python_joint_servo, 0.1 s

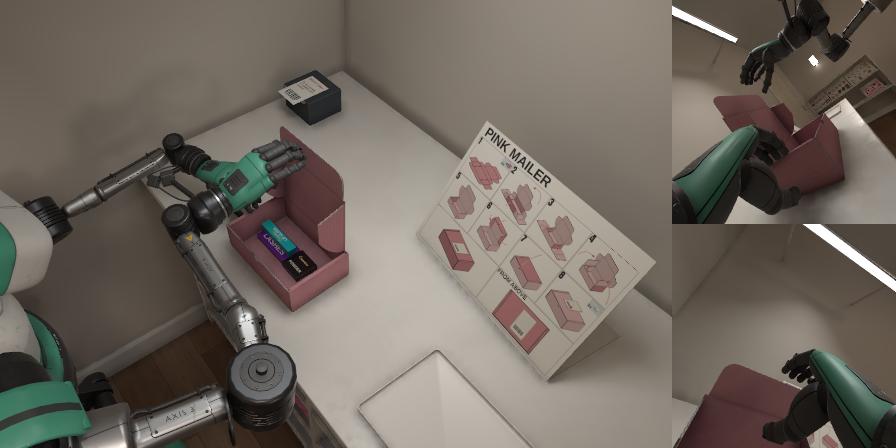R joints 94 17 -87 105 -12 -86 99, 612 76 1071, 85 14 -51, 52 -14 84, 74, tips 15 2 125, 21 92 126, 4 92 126, -13 92 122, -27 91 109. L joints 39 38 -13 72 121 -75 -82, 576 215 861, 22 -69 -69, -21 66 -72, 48, tips 15 -17 125, 21 -79 126, 4 -80 125, -12 -78 122, -27 -80 109. Torso joints 190. Base. Camera 226 -647 1820, 38 55 -75, 81 -59 -2
right.servo_j([1.635, 0.296, -1.519, 1.832, -0.212, -1.498, 1.730])
right.gripper.move(0.074)
right.move_thumb(0.015, 0.002, 0.125)
right.move_index(0.021, 0.092, 0.126)
right.move_middle(0.004, 0.092, 0.126)
right.move_ring(-0.013, 0.092, 0.122)
right.move_little(-0.027, 0.091, 0.109)
left.servo_j([0.675, 0.661, -0.220, 1.256, 2.111, -1.306, -1.435])
left.gripper.move(0.048)
left.move_thumb(0.015, -0.017, 0.125)
left.move_index(0.021, -0.079, 0.126)
left.move_middle(0.004, -0.080, 0.125)
left.move_ring(-0.012, -0.078, 0.122)
left.move_little(-0.027, -0.080, 0.109)
torso.move(0.190)
base.move(0.000, 0.000, 0.000)

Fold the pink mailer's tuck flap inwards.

right.servo_j([1.634, 0.264, -1.528, 1.754, -0.286, -1.481, 1.767])
right.gripper.move(0.075)
right.move_ring(-0.013, 0.093, 0.122)
right.move_little(-0.028, 0.094, 0.107)
left.servo_j([0.676, 0.654, -0.230, 1.244, 2.100, -1.304, -1.442])
left.gripper.move(0.046)
left.move_index(0.021, -0.077, 0.126)
left.move_middle(0.004, -0.076, 0.125)
left.move_little(-0.028, -0.079, 0.109)
base.move(0.000, 0.000, -0.001)
